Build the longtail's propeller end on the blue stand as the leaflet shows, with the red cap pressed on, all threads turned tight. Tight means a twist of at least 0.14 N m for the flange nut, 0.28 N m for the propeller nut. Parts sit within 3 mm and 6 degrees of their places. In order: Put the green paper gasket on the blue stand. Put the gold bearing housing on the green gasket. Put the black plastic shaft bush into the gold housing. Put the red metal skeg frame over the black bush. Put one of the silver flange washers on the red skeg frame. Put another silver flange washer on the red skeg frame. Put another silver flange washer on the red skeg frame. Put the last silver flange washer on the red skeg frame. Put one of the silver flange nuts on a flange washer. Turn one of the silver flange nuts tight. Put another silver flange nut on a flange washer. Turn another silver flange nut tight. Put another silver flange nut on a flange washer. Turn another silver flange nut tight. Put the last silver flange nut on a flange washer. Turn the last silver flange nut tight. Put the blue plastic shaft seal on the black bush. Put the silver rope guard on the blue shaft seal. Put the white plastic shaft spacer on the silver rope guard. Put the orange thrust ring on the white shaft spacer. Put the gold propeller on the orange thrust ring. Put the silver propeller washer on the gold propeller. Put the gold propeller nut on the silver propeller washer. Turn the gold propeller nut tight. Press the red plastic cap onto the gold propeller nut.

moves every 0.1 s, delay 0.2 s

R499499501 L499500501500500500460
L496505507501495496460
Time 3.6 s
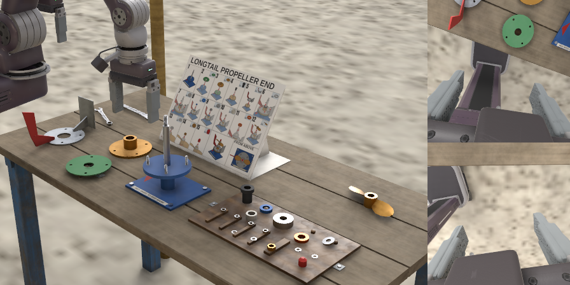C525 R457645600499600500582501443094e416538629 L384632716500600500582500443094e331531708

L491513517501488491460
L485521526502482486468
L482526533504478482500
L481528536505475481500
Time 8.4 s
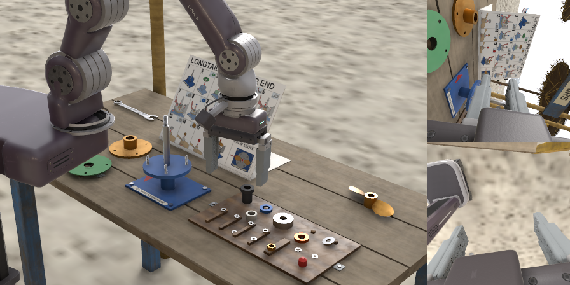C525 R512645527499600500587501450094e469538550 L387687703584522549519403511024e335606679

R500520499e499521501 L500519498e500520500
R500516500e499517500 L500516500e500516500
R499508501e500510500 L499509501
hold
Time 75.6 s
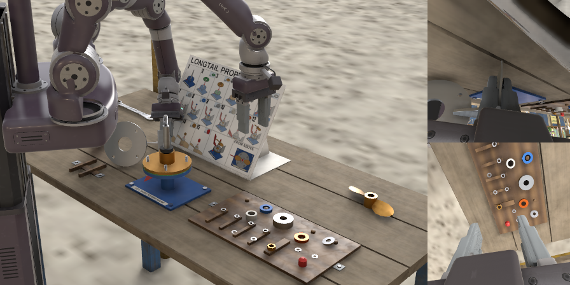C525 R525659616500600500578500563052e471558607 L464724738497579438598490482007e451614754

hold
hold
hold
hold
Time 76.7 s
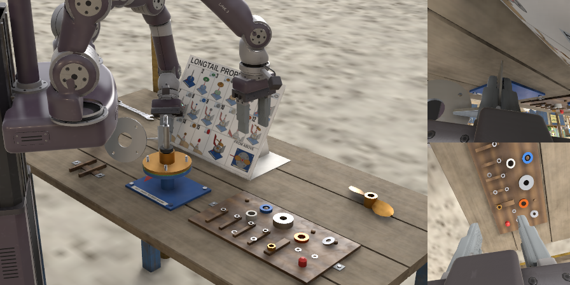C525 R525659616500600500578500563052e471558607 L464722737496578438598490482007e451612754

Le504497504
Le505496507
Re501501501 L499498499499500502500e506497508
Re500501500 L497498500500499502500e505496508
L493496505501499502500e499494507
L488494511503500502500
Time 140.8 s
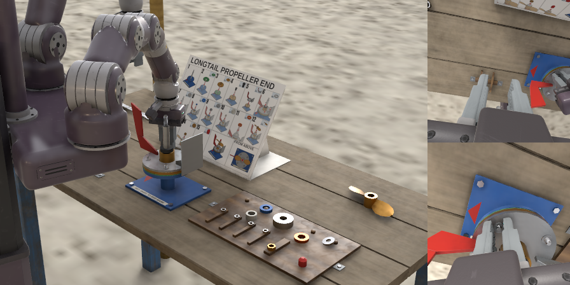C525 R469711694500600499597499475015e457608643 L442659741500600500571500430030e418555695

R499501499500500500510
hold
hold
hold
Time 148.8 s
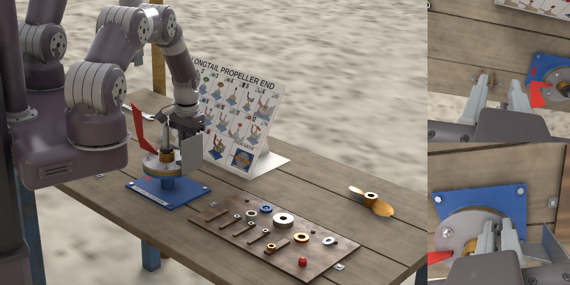C525 R483710682500600500577499436012e467601637 L442659741500600500571500430030e418555695

hold
R500501497500524500500
R501501496500549500500
R501501496500560500500
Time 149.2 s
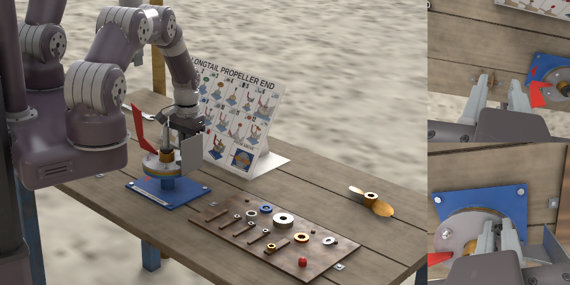C525 R484710682501600500560499420012e467601637 L442659741500600500571500430030e418555695

R501501496500560500500
R500501495500560501500
R500501495500561501500
R499501496500561500500
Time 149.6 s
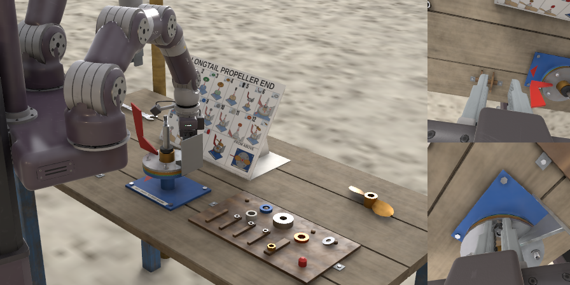C525 R484710681500600499488499401012e467601637 L442659741500600500571500430030e418555695

R499501496500557500500
R499501497500536500500
R500500498500510500510
R501500499500478500500
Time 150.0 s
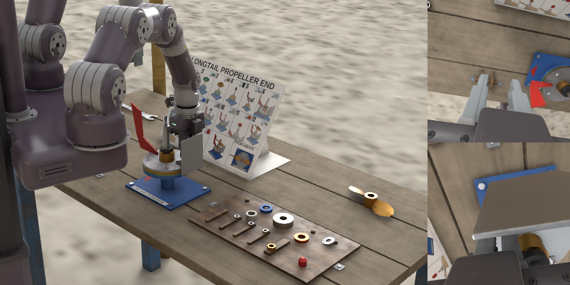C525 R483710680500600500423500436012e467600637 L442659741500600500571500430030e418555695

R501499500500453500500
R501498501500442499500
R500498501500440499500
R499498501500440500500
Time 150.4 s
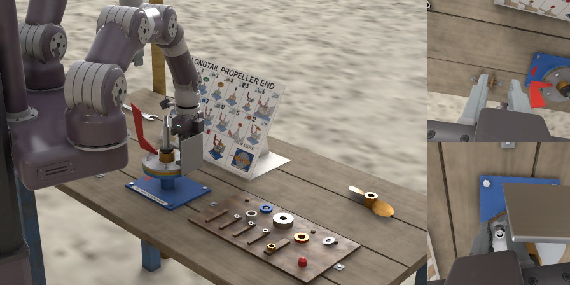C525 R484710680500600499479499402022e467600637 L442659741500600500571500430030e418555695

R499499501500440500500
R499500501500439500500
R498500501500443500500
R498499500500464500500
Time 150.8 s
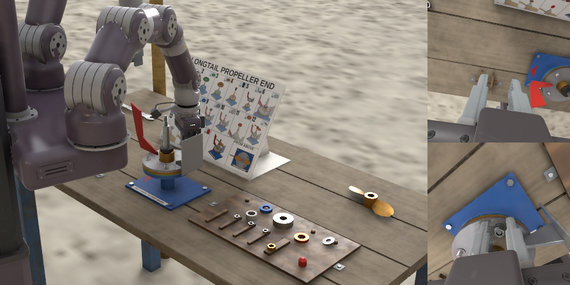C525 R484710681500600499554499416022e467601637 L442659741500600500571500430030e418555695

R499498499500491500478
R500498498500523500500
R501499497500547500500e500503497 Le500500501
R501499496500559500500
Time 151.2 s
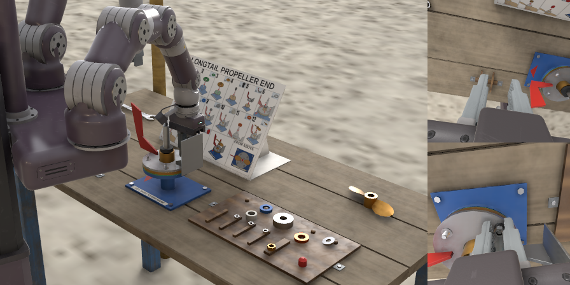C525 R483710682500600499568499427014e467601638 L442659741500600500571500430030e418555695

R501499496500561500500
R501499496500560500500
R500499496500560500500
R499499496500561500500
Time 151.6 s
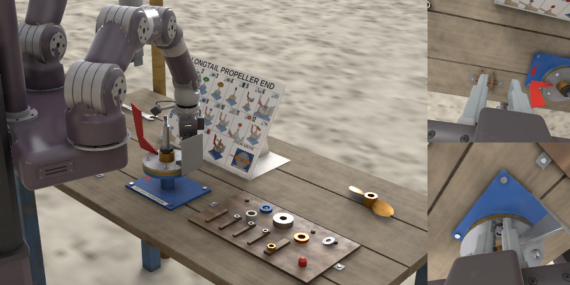C525 R484710681500600499488499401014e467601637 L442659741500600500571500430030e418555695

R499499496500556500500
R499499497500535500500
R500499497500510500510
R501499498500478500509
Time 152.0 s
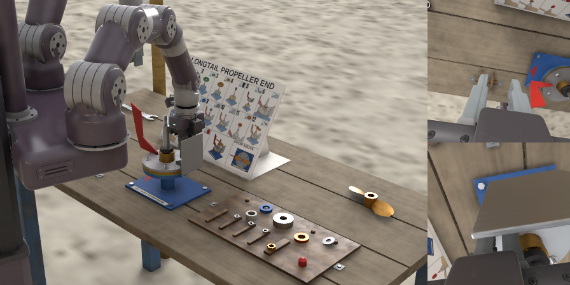C525 R483710680500600500424500435014e467601636 L442659741500600500571500430030e418555695

R501499500500453500500
R501499501500441500500
R500499502500439499500
R500499502500440499500
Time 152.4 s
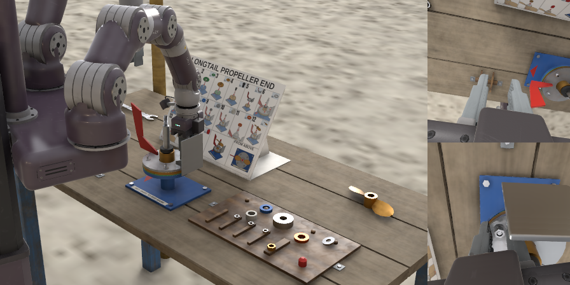C525 R484710680500600499479499402023e467601637 L442659741500600500571500430030e418555695

R499499501500440500500
R498499501500440500500
R498499500500443500500
R499499500500464500500
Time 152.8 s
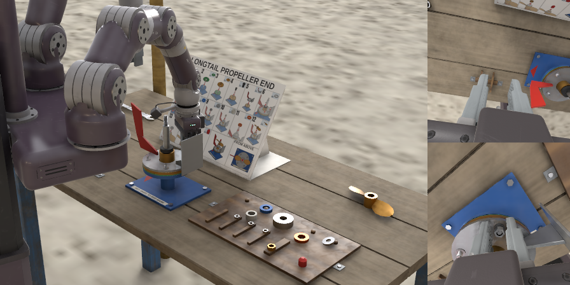C525 R484710682500600499562499422023e467601637 L442659741500600500571500430030e418555695

R499499499500491500477
R500499498500523500500
R501499497500547500500
R501499496500558500500
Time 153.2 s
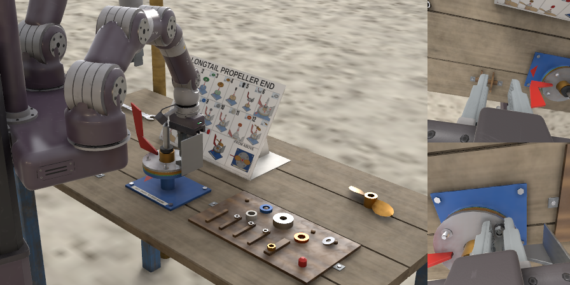C525 R484710682500600499561499420014e467601637 L442659741500600500571500430030e418555695

R501499496500560500500
R500499496500561500500
R500499496500561500500
R499499496500560500500
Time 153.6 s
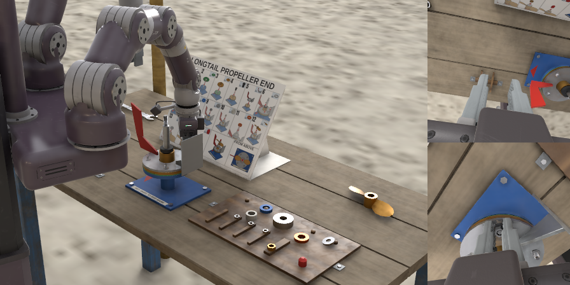C525 R484710680500600499476499403014e467601637 L442659741500600500571500430030e418555695

R499499496500556500500
R499499497500536500500
R500499498500510500510
R501499499500477500509
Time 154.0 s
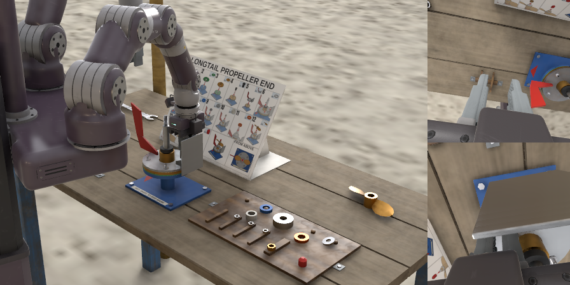C525 R483710680500600499423499436014e467600637 L442659741500600500571500430030e418555695

R501499500500453500500
R500499501500442500500
R500499501500439500500
R500499501500439500500
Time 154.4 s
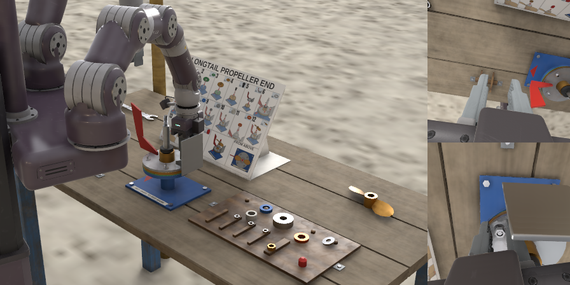C525 R484710680500600499468499405023e467601637 L442659741500600500571500430030e418555695

R499499502501440500500
R498499502501440500500
R498499501500443500500
R499499499500464499500
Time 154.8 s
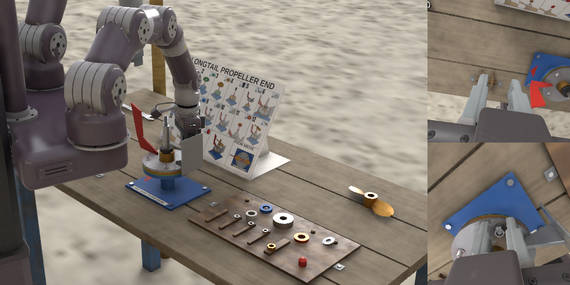C525 R484710682500600499562500422023e467601637 L442659741500600500571500430030e418555695

R500499498500491500477
R500499498500523500500
R501500497500547500500
R501500496500558500500
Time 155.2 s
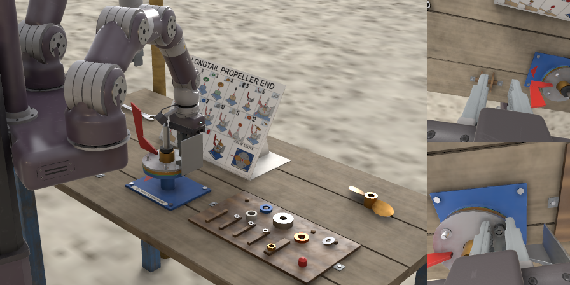C525 R483710682500600499568499427012e467601637 L442659741500600500571500430030e418555695

R501500496500561500500
R501500496500561500500
R500500496500561500500
R499500496500560500500
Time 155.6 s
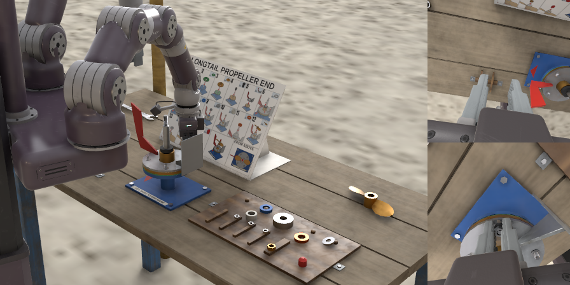C525 R484710680500600499477499403012e467601637 L442659741500600500571500430030e418555695

R499500496500556500500
R499500497500536500500
hold
hold
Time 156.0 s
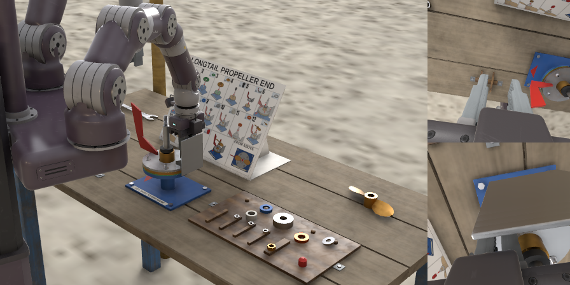C525 R483710680500600500422500437012e467600637 L442659741500600500571500430030e418555695

hold
R501499499500475500510
R501499500500450500500
R501498501500440499500
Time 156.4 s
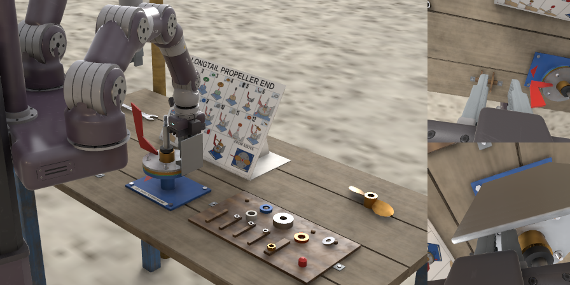C525 R483711680500600499431499428022e467600637 L442659741500600500571500430030e418555695

R500498501500440499500
R500499501500440500500
R499499501500439500500
R499499501500439500500e499505499 Le500500501
